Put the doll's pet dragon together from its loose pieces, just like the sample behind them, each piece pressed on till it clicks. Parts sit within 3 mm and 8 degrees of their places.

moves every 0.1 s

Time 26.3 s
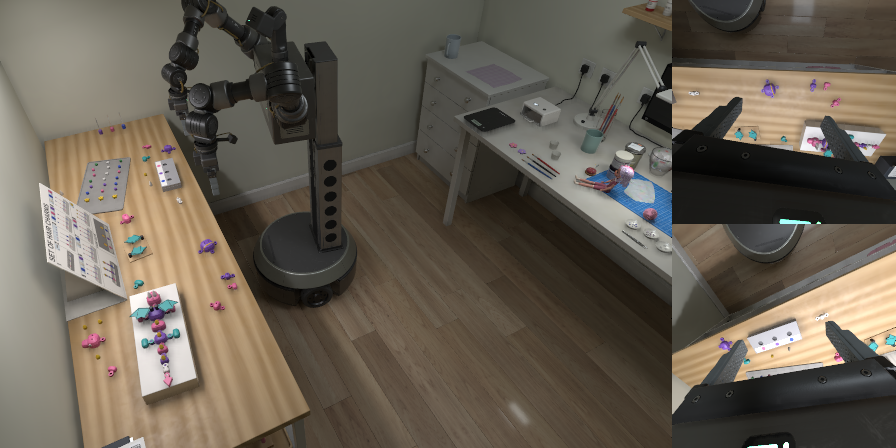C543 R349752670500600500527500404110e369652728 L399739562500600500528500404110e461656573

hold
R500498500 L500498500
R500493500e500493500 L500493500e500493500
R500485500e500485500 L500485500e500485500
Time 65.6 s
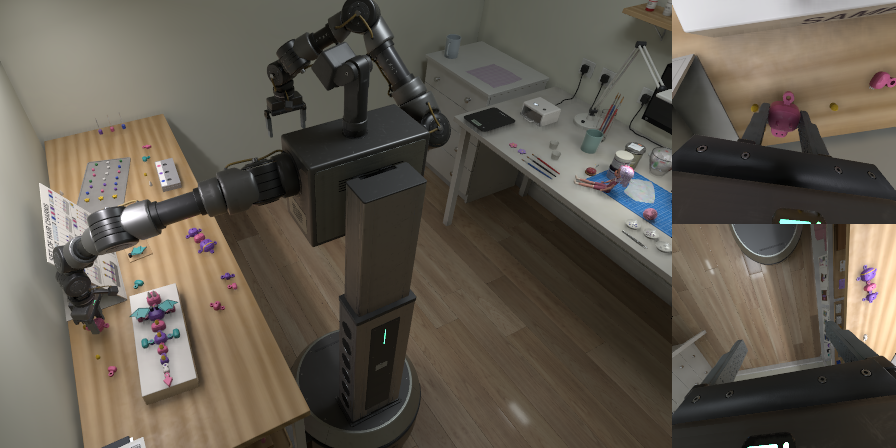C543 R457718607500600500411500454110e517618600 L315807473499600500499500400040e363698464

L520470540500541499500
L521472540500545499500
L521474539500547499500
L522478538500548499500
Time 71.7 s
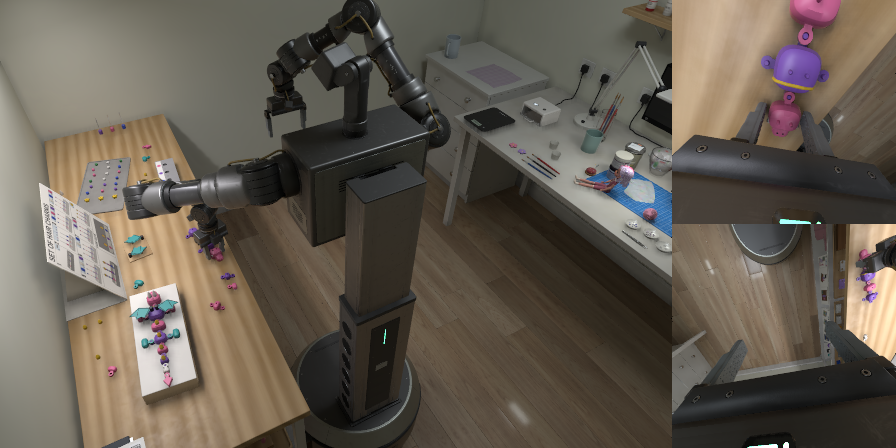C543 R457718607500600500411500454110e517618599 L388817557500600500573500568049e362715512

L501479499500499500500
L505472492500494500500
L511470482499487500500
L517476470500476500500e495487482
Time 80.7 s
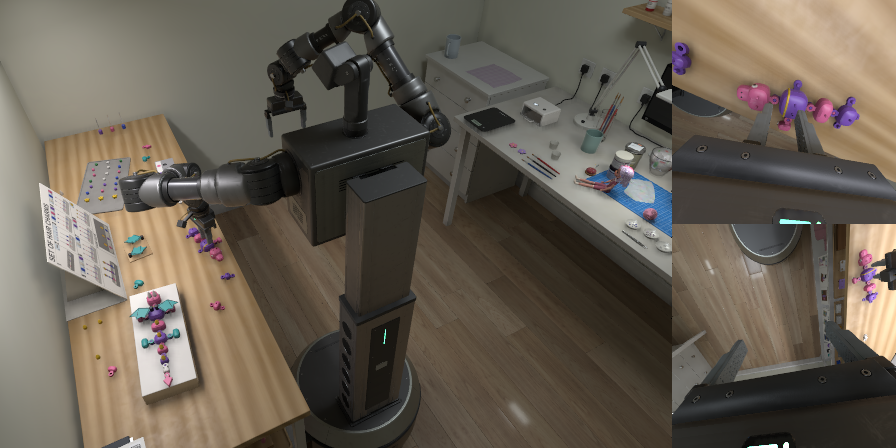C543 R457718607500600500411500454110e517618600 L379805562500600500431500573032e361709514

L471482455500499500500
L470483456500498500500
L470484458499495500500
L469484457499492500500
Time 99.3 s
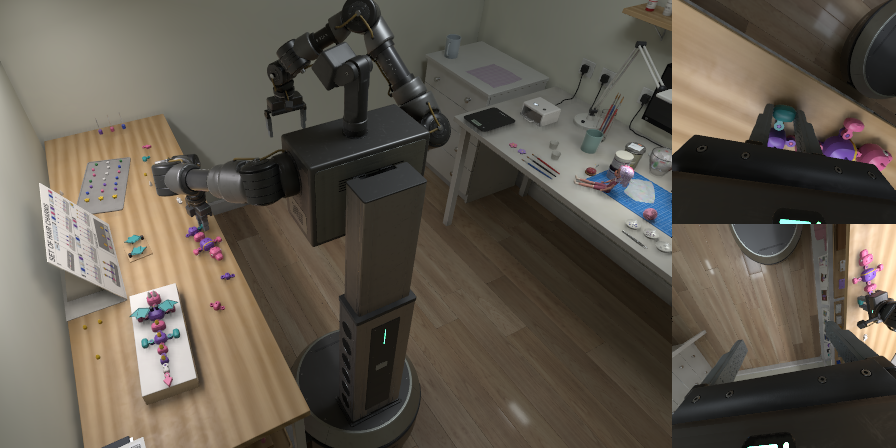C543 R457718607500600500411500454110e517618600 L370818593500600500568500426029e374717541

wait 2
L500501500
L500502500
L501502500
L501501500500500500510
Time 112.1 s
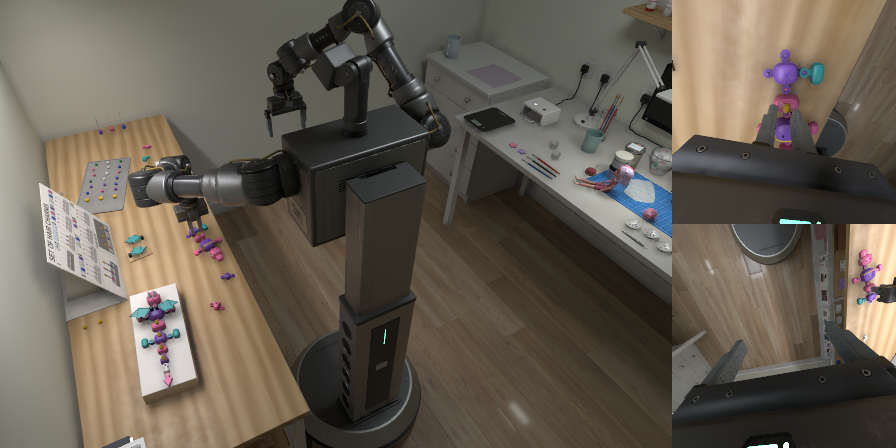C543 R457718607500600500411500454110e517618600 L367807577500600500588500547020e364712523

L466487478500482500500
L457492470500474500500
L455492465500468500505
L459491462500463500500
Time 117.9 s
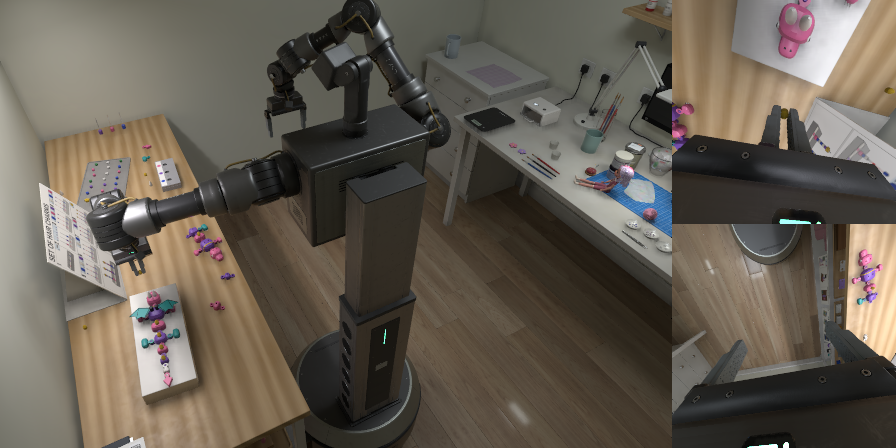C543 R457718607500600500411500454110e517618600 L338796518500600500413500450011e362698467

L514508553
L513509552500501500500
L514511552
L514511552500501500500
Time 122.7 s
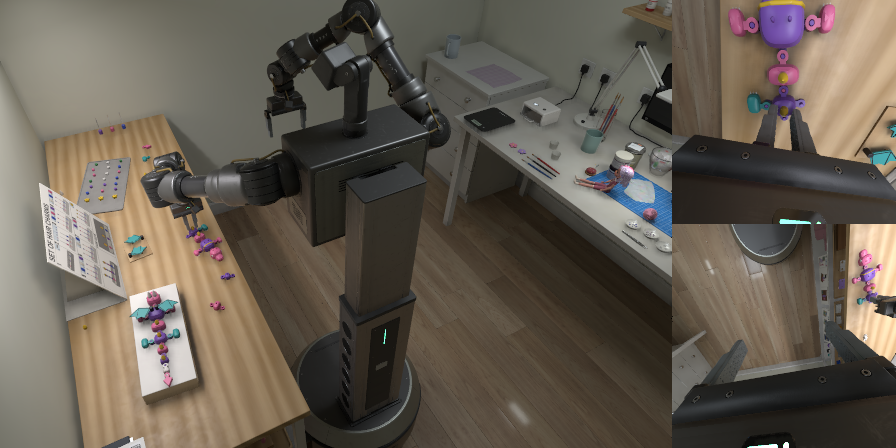C543 R457718607500600500411500454110e517618600 L361811586500600500412500453019e370719532

L493473489500508500500e487477486
L486474477500514500500e483474477
L479481465500521500500e482478468
L475489458500527500505
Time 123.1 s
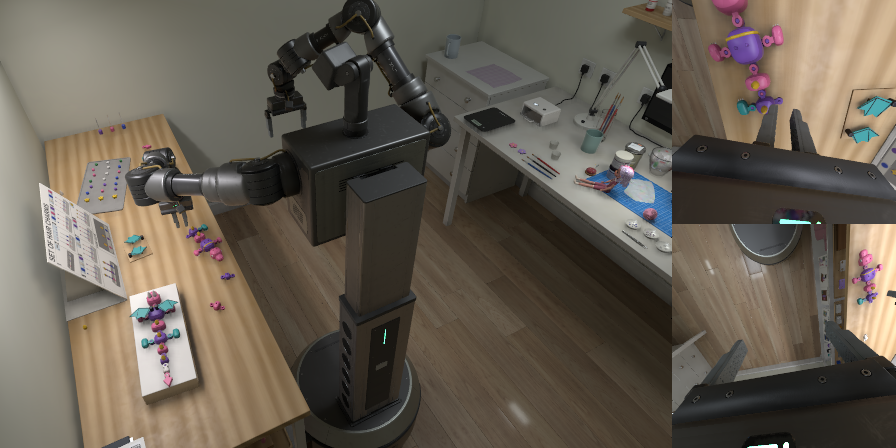C543 R457718607500600500411500454110e517618600 L355801576500600500403500476019e363710522

L474495456500531500500
L473498456500533500500
L473499456499535500500
L473500456499536500500
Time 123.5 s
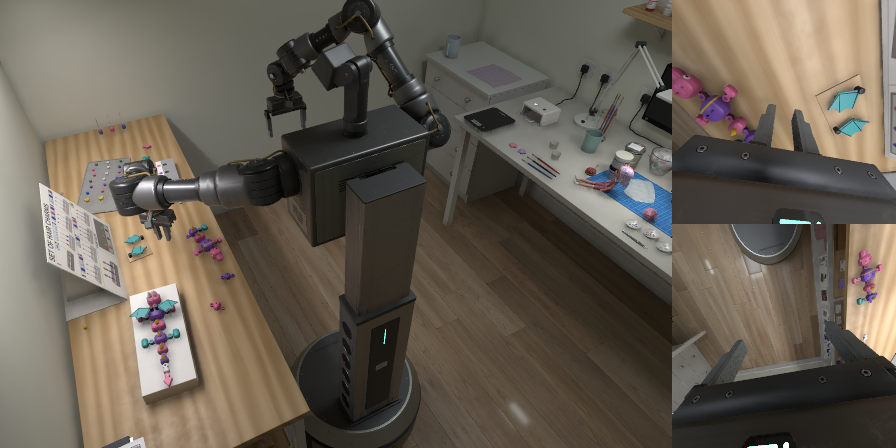C543 R457718607500600500411500454110e517618600 L343800557500600500403500524024e359705507

L473500456500536500500
L473501455500535500500
L473503456500533500500
L474506458500530500500
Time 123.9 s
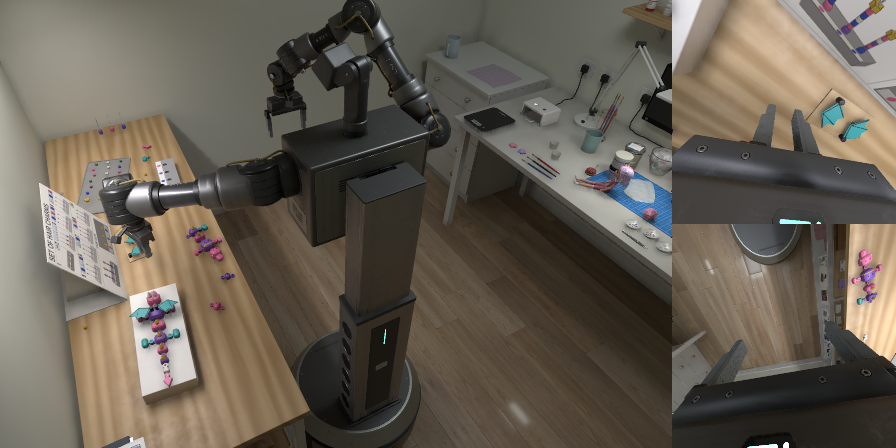C543 R457718607500600500411500454110e517618600 L333800541500600500422500563024e358702494

L477509463500524500500
L481512469500519500500
L488513481500513500500
L493513489500508501500
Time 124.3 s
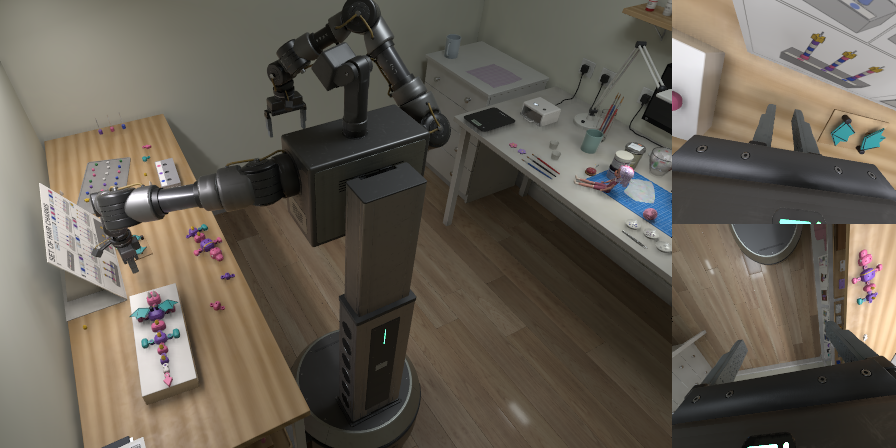C543 R457718607500600500411500454110e517618600 L325805528501600500444500583024e358702489

L498508497
hold
L501500500
hold
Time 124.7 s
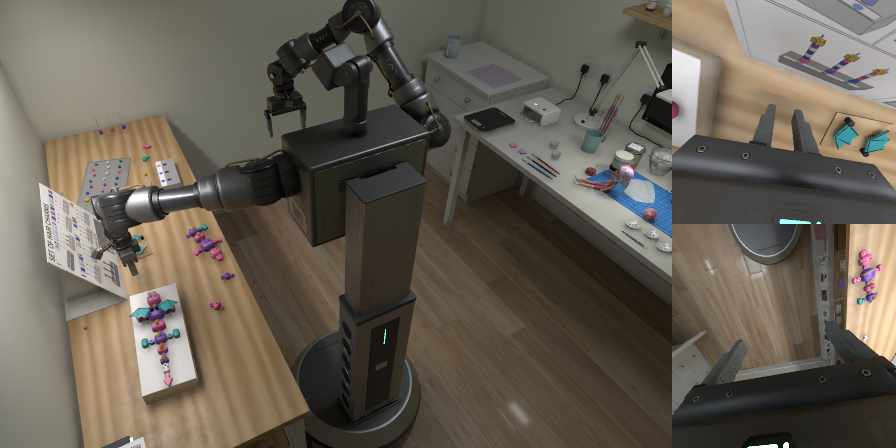C543 R457718607500600500411500454110e517618600 L325807527500600500446500584024e358703489

B501500500
B509500500
B524500499
B539500498
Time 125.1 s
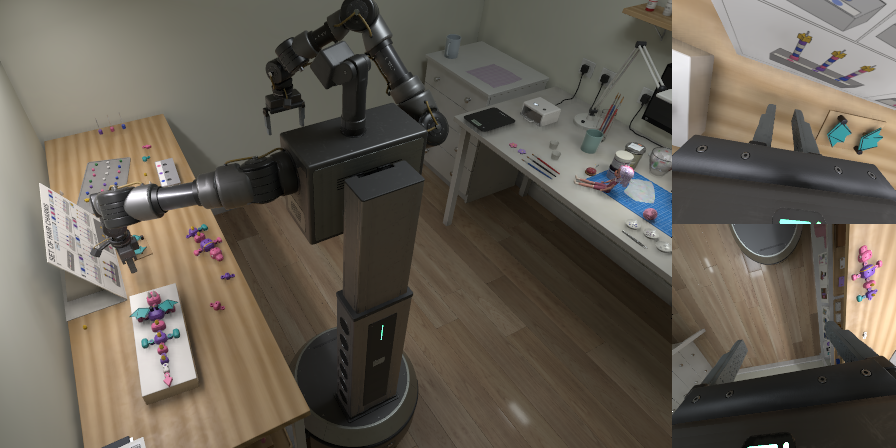C543 R455717611500600501411500454110e515618604 L322807532499600501446499584024e356703492

B550500497
B552500497
B547500497
B536500497
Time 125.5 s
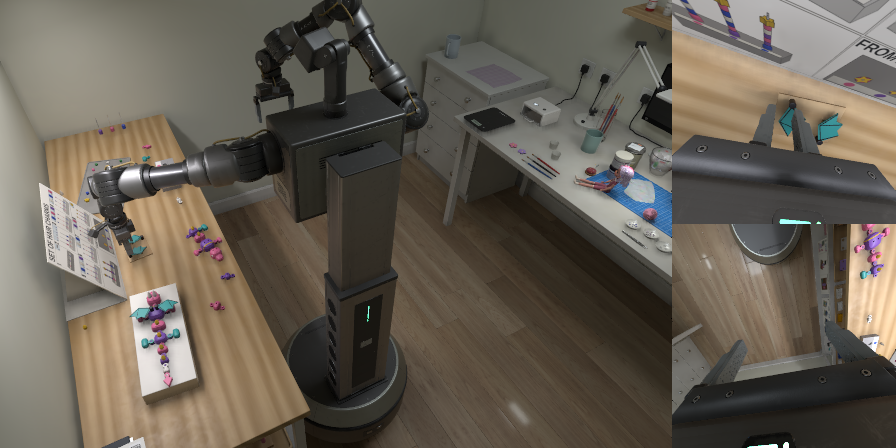C543 R444719634500600499411500455110e506619622 L311808554500600500447500585024e346703512

B521500498
hold
hold
hold
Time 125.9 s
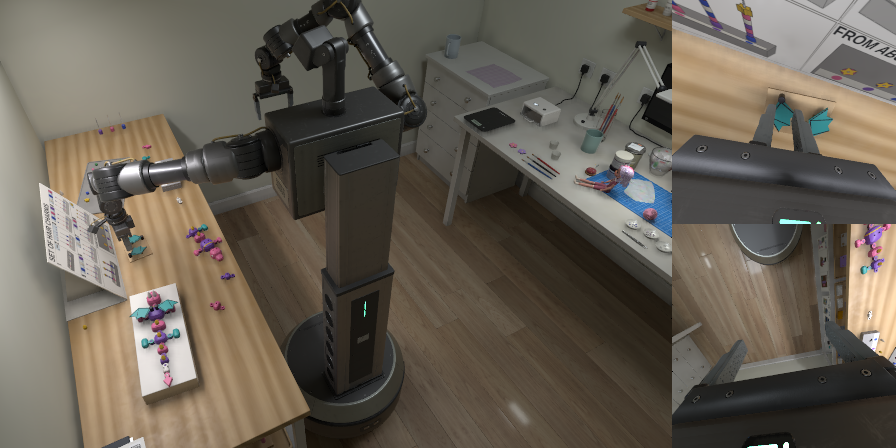C543 R444718635500600500411500455110e504618627 L311807556500600500447500585024e344703518

hold
hold
hold
hold
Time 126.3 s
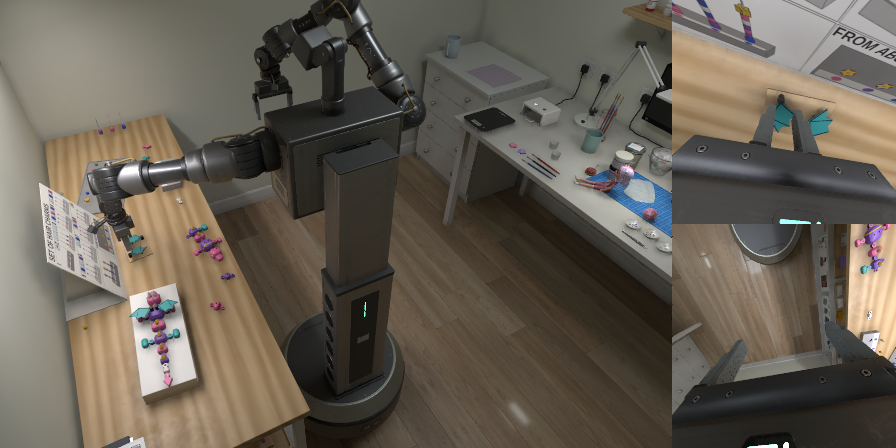C543 R443718636500600500411500455110e504618627 L310808557500600500447500585024e344703518

hold
hold
hold
L499509498
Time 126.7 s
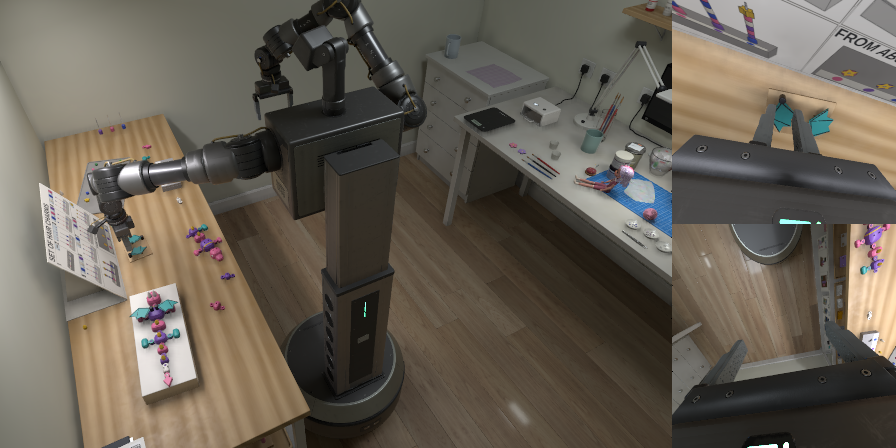C543 R444718635500600500411500455110e504618627 L311807556500600500447500585024e344703517

L498518495500499500500
L498519495
L500514498
L500508500500500500500
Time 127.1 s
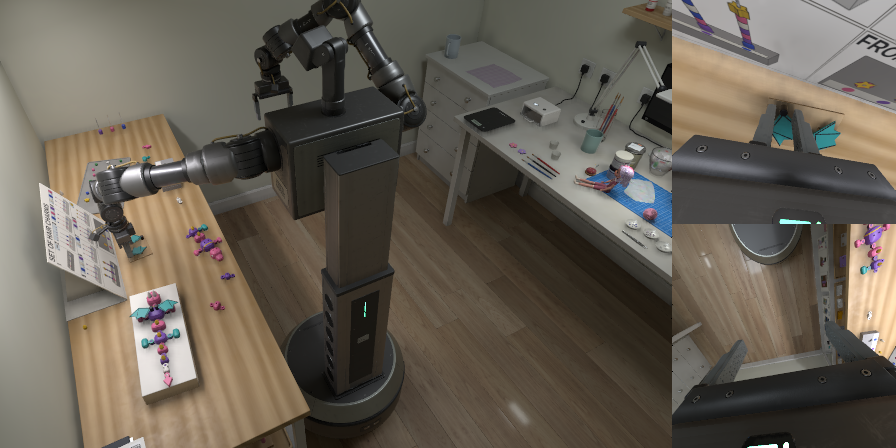C543 R444718635500600500411500455110e504618627 L310814555500600500446500584024e345707519

hold
hold
hold
L500500500500500500476
hold
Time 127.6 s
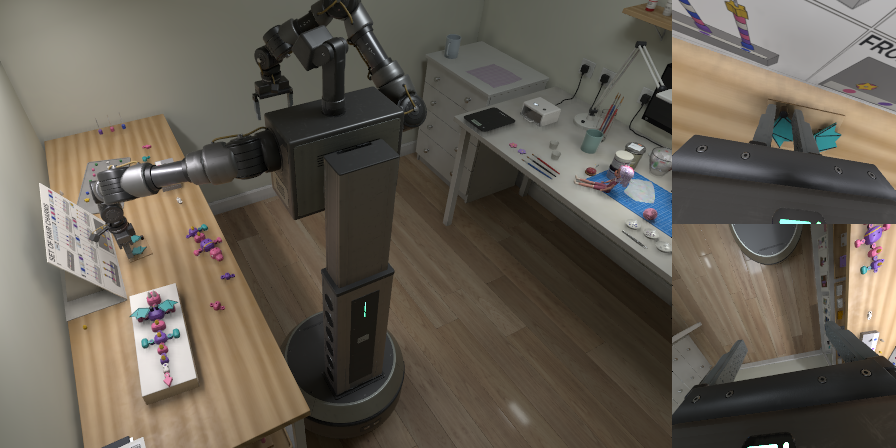C543 R444718635500600500411500455110e504618627 L310815555500600500446500584024e345708520

hold
hold
hold
hold
L501493500
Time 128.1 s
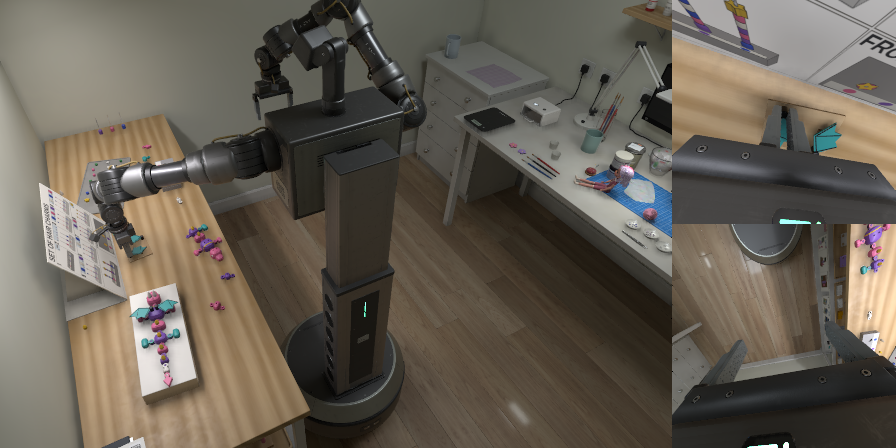C543 R444718635500600500411500455110e504618627 L310815555500600500446500584010e345708520

L501482500
L505470501
L513462503500499500500
L526463505500498500500
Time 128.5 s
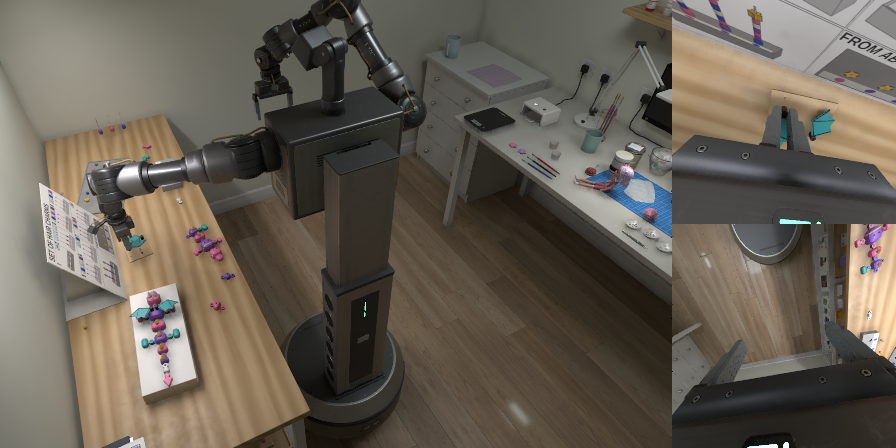C543 R444718635500600500411500455110e504618627 L312804555499600500446500584010e344702514

L540472508500497499500
L549483510500496499500
L552491511500496499500
L553496511500497499500
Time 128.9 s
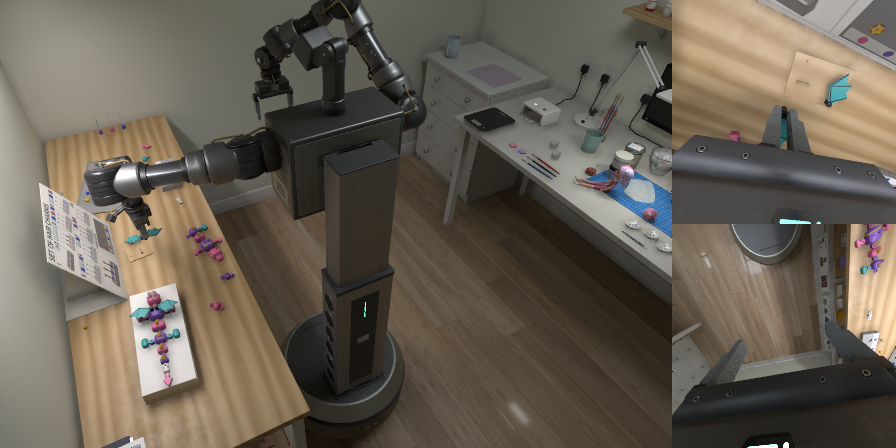C543 R444718635500600500411500455110e504618627 L331796559499600500441499581010e344698507

L553498511500496499500
L554499511499496499500e498501510
L553501511499496499500
L553502512500497500500
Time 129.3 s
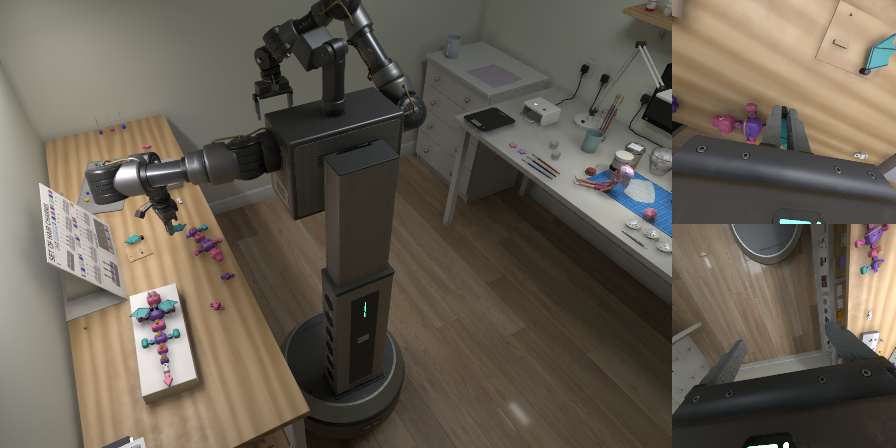C543 R444718635500600500411500455110e504619627 L353795564500600500437500578010e344699511

L553504511500497500500
L551507510500497499500
L546510510500497499500
L535513507
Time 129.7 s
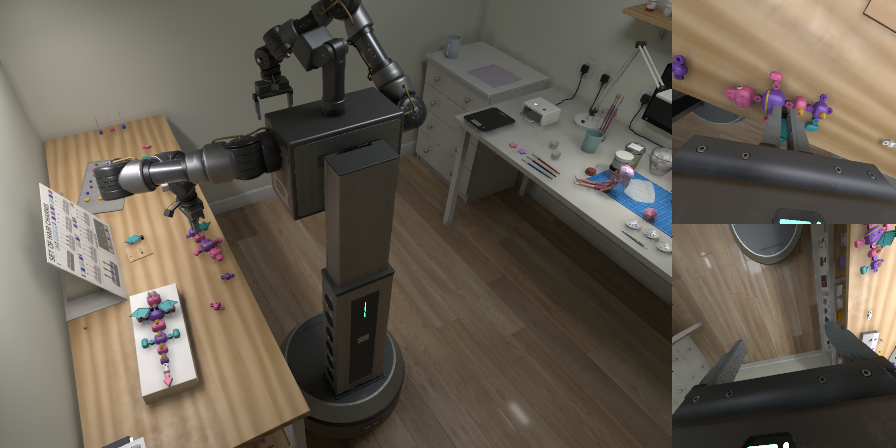C543 R444718635500600500411500455110e504619627 L374798568500600500434500575010e344705522

L521515505500499500500
L510513502
hold
hold
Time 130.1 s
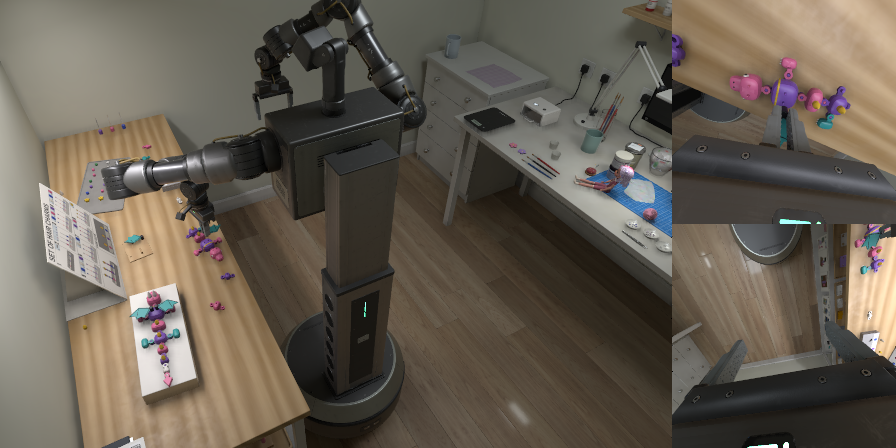C543 R444718635500600500411500455110e504619627 L379803569500600500433500574010e345709526

hold
L501500500
L501503500500499500500
L501509500500498500500
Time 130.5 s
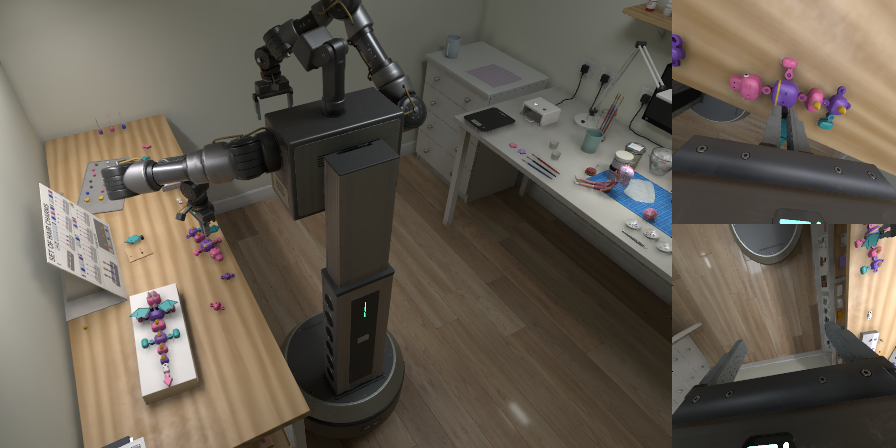C543 R444718635500600500411500455110e504619627 L380803569500600500433500574010e345709526

L500512500500498500500
L500509500
L500505500
L500503500
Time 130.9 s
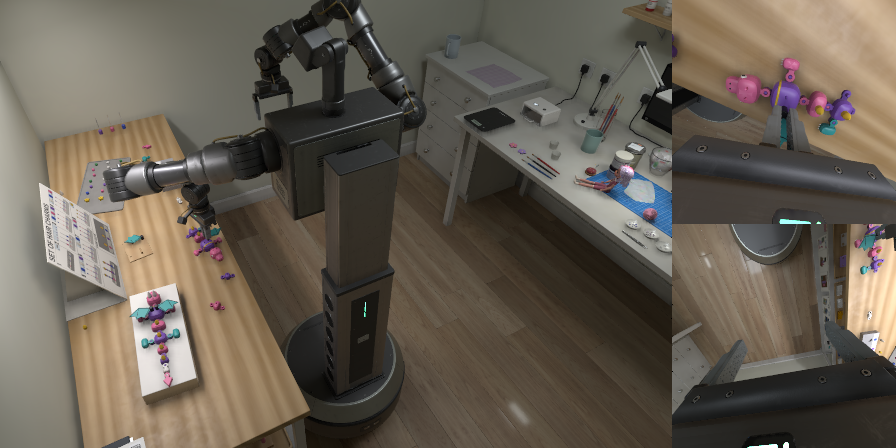C543 R444718635500600500411500455110e504619627 L380807569500600500431500573010e345711527

L500503500
L500504500
L500505500
L500507499
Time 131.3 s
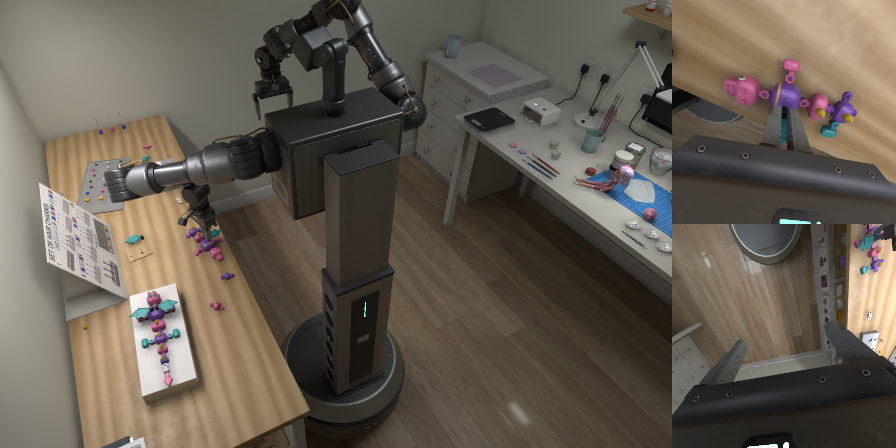C543 R444718635500600500411500455110e504619627 L380809569500600500431500573010e346712527

L501506500
L500506500
L500505500
L500502500
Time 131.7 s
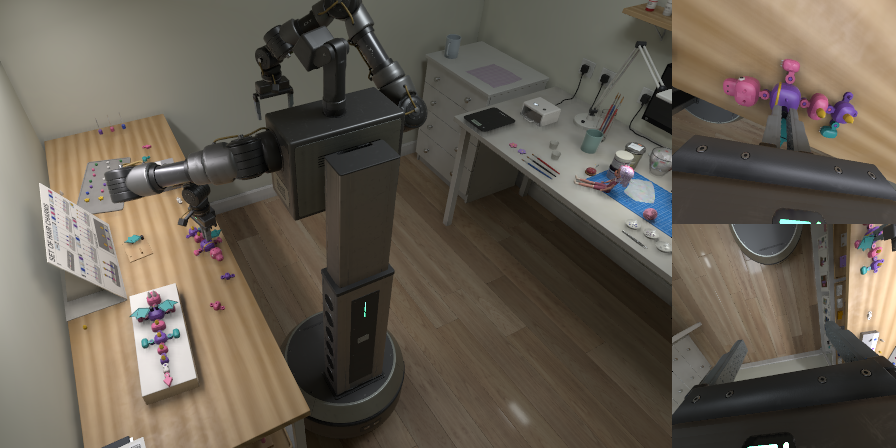C543 R444718635500600500411500455110e504619627 L380809569500600500431500573010e346712527

L500500500
L500497500
L501496500
hold
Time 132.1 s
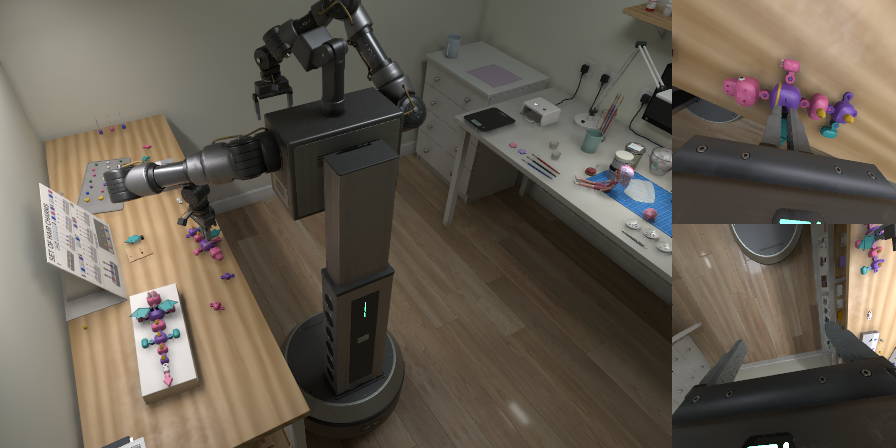C543 R444718635500600500411500455110e504619627 L379808569500600500431500573010e346712526

hold
L500499500
hold
L500500500
L500502500
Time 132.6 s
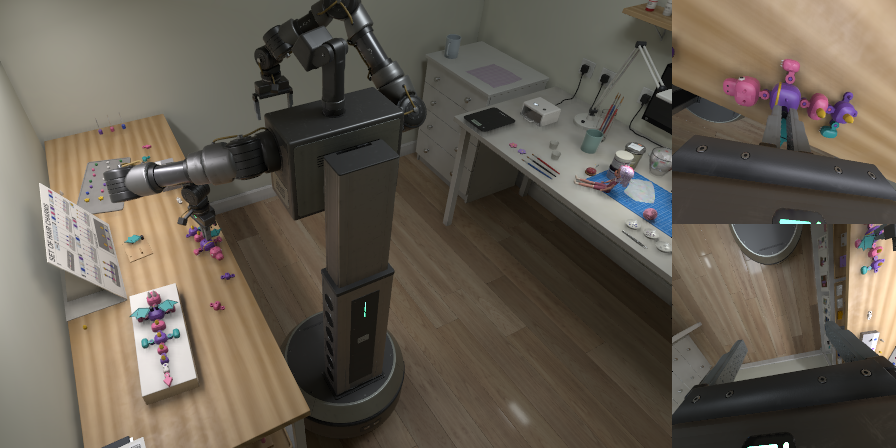C543 R444718635500600500411500455110e504619627 L380808569500600500431500573010e346712527

L500503499
hold
L500501500500500500510
hold
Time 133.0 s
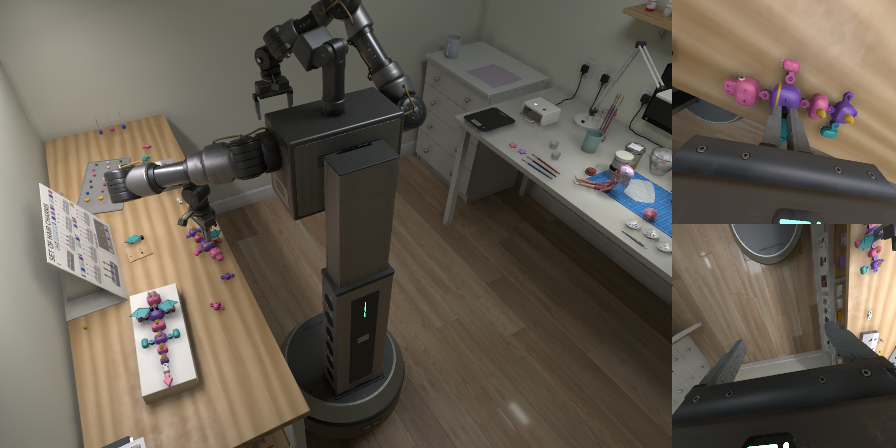C543 R444718635500600500411500455110e504619627 L380809569500600500431500573010e346712526

hold
hold
hold
hold
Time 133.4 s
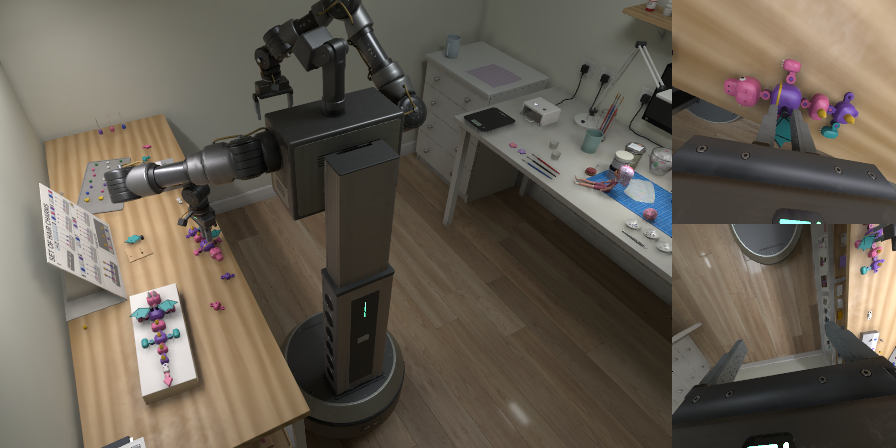C543 R444718635500600500411500455110e504619627 L380809569500600500431500573019e346712526

L499494500
L498484501
L487477502500501500500
L470478504500502500500e496480488
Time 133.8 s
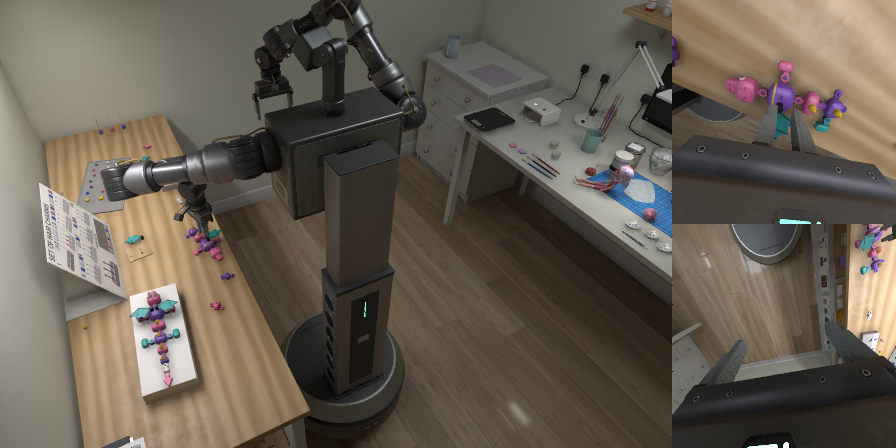C543 R444718635500600500411500455110e504619627 L376802570500600500432500573020e345709525

L456484506500503500500e496479486
L449492507500504500500
L447497507500504500505
L446498507500505500500
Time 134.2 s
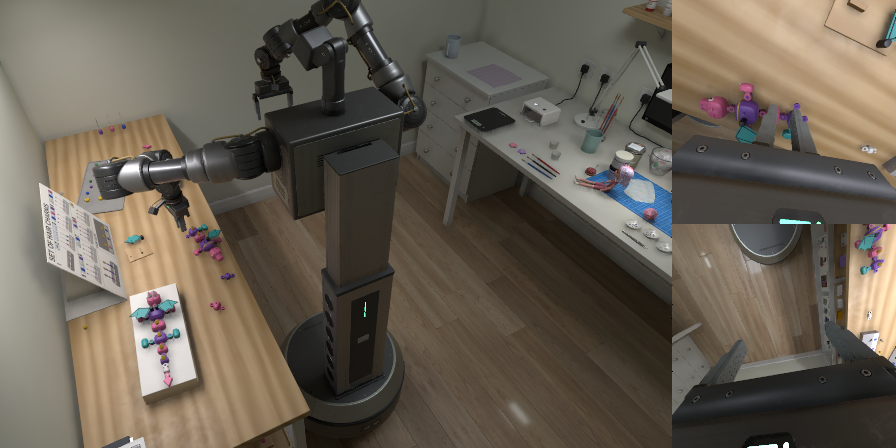C543 R444718635500600500411500455110e504618627 L354799573500600500436500577020e344703520

L447499507500505500500
L447500507500505501500
L448502508500505501500
L447504508500504501500
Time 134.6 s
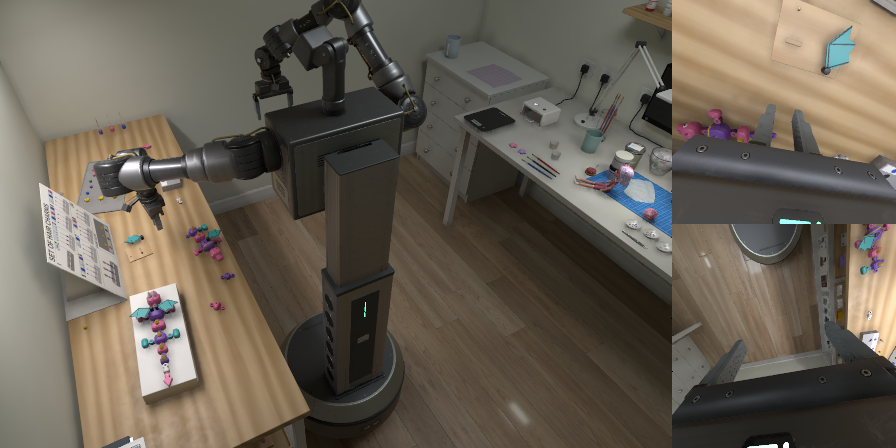C543 R444718635500600500411500455110e504618627 L332800576501600500442501582025e343702523

L450508507500504501500
L454512506500503501500
L466515505500502501500
L481517503500502501500
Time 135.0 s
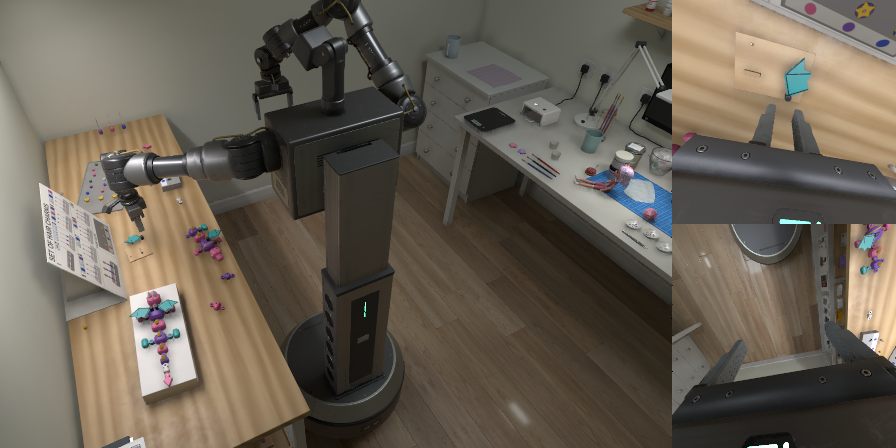C543 R444718635500600500411500455110e504618627 L315805578501600500445500584025e344705533

L493514500
L498507500
hold
hold
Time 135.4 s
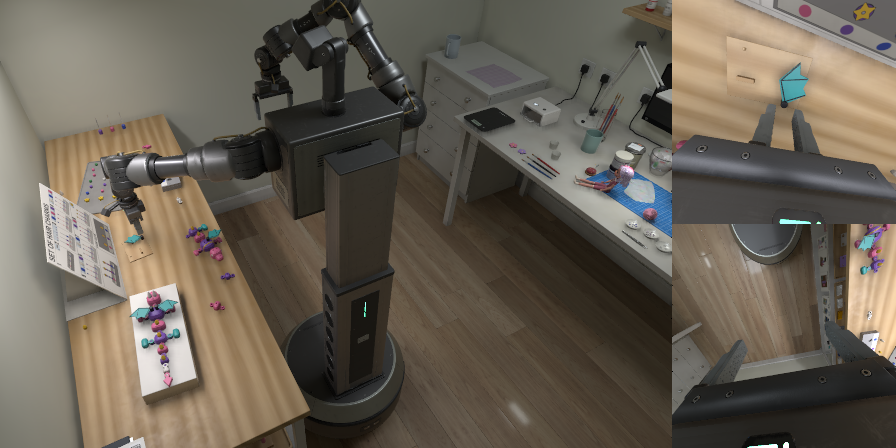C543 R444718635500600500411500455110e504618627 L314807578500600500446500584025e345707535

hold
L501509500
L501518501
L501519501
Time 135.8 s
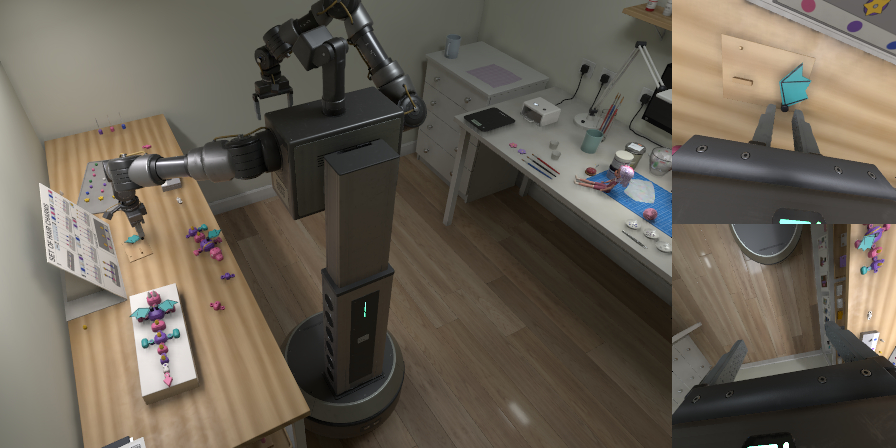C543 R444718635500600500411500455110e504618627 L314812578500600500446500584025e346710537

L500513501
L500507500
hold
hold
L500500500500499500476
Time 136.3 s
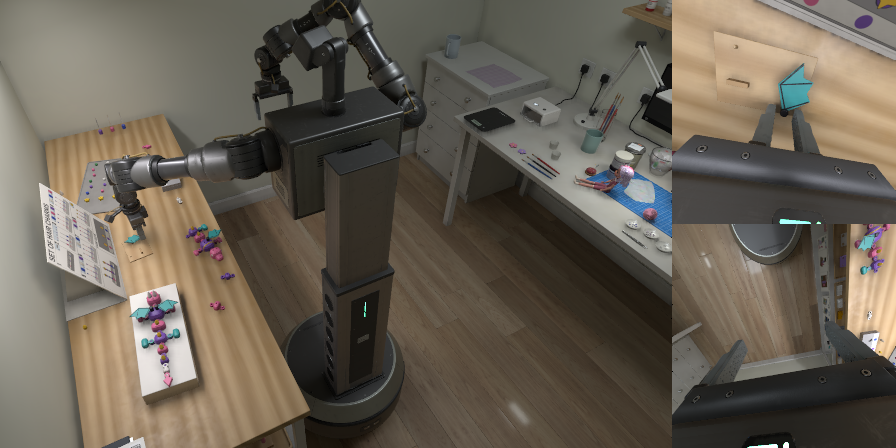C543 R444718635500600500411500455110e504618627 L314815578500600500446500584025e347712538

hold
L500500500500500500500
hold
L500498499
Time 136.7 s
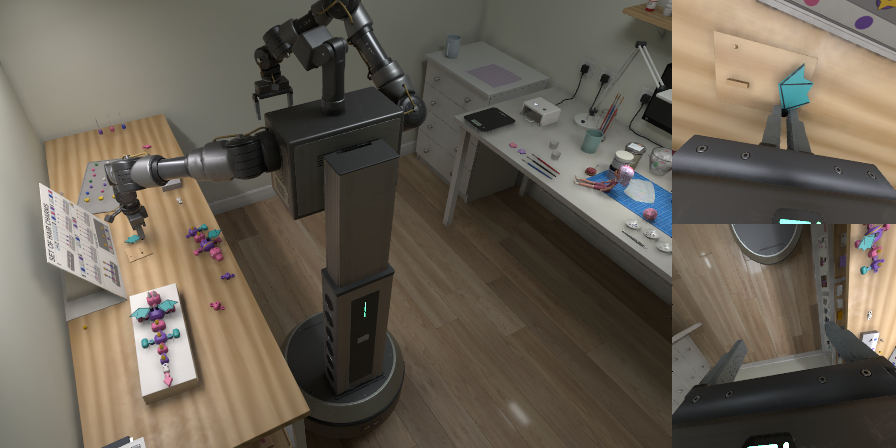C543 R444718635500600500411500455110e504618627 L314815578500600500446500584010e347712539

L501487500
L503475500e494481489
L511464499500499500500
L523460495500497500500
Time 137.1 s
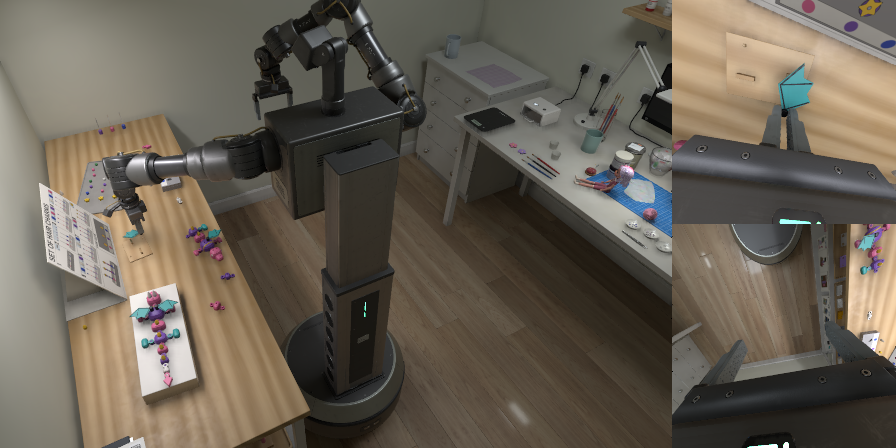C543 R444718635500600500411500455110e504618627 L316806578500600500445500584010e345706534

L537468493500496500500
L548480491500496499500
L554490490500496499500
L556495490500495499500
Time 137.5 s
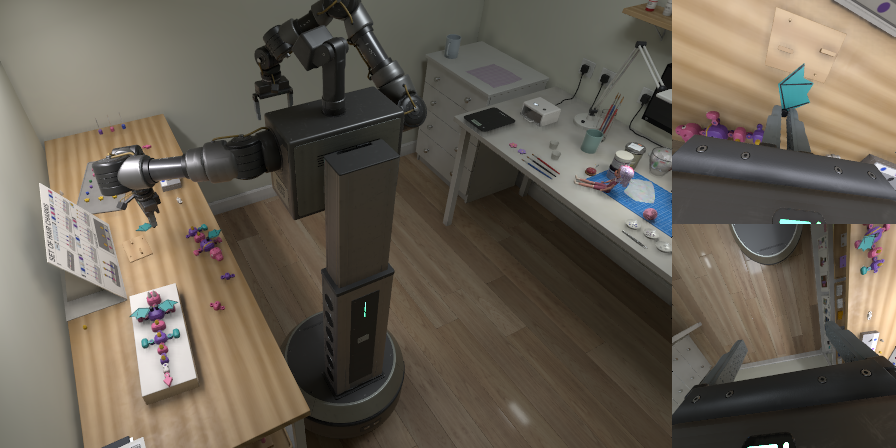C543 R444718635500600500411500455110e504618627 L334796575499600500440499580010e343700521

L556499490500495499500
L557501490500495499500
L556502490500496499500e500501499
L555504490499496499500e500504507
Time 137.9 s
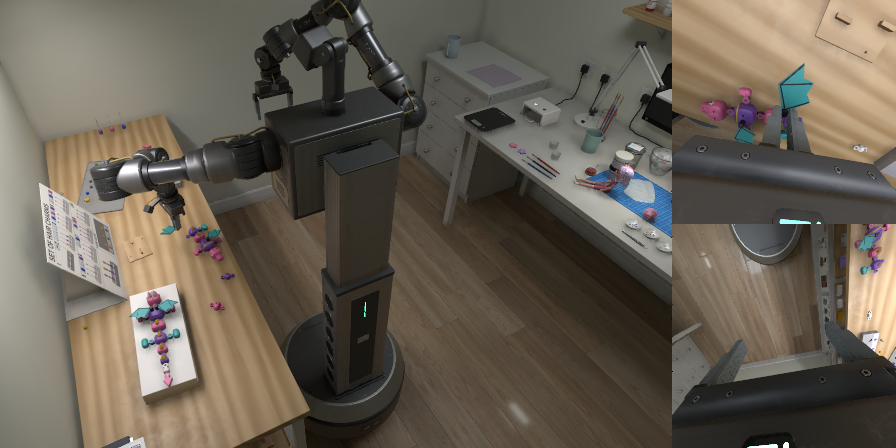C543 R444718635500600500411500455110e504618627 L357796570499600500435499576010e344701517

L552507491499496499500
L546511492500497499500
L532514495500498499500
L518515497
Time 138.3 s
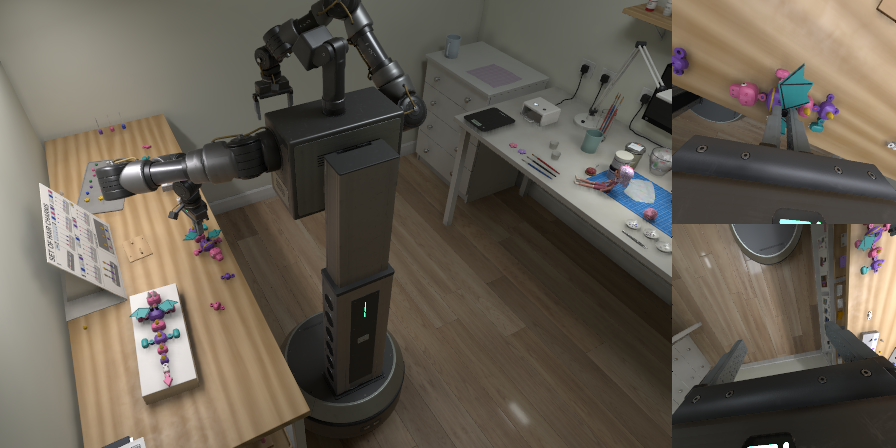C543 R444718635500600500411500455110e504618627 L375800567500600500432500573010e344706522

L507510498
hold
L500500500
hold
